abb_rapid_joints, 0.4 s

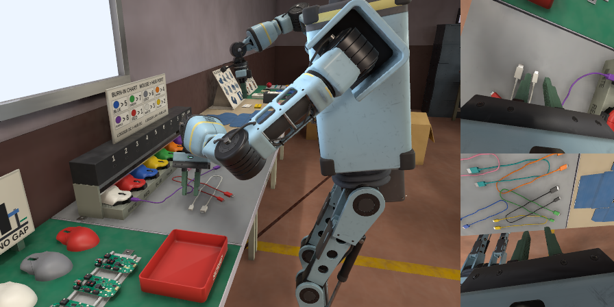R joints -36 122 25 99 -68 71 -166, 404 -444 242, -15 -2 -99, 16 -99 0, 30. L joints 55 24 -62 88 35 -114 146, 438 217 59, -4 41 -91, 99 11 0, 26. Torso joints 506. Base. Camera 83 1078 526, 24 -91 -35, -97 -25 -1
T_ROB_R: MoveAbsJ [-35.8,122.5,25.1,99.2,-67.6,71.1,-166.4], vmax, fine, tool0;
T_ROB_R: g_MoveTo 29.7;
T_ROB_L: MoveAbsJ [54.5,23.9,-62.1,88.5,35.2,-113.8,146.4], vmax, fine, tool0;
T_ROB_L: g_MoveTo 25.6;
Set_torso [505.9];
Set_base [0.0,0.0,0.0];

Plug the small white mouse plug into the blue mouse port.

T_ROB_L: MoveAbsJ [52.4,22.1,-63.1,83.0,32.7,-108.9,145.8], vmax, fine, tool0;
Set_base [0.0,0.1,0.0];
